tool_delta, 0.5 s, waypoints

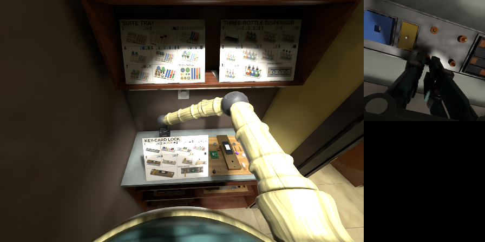R -130 787 643, 0 100 0, 100 0 5, 11. Base. Camera 844, 0 65 76, 100 0 0

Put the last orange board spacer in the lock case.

R501500507500500500495 B500500500
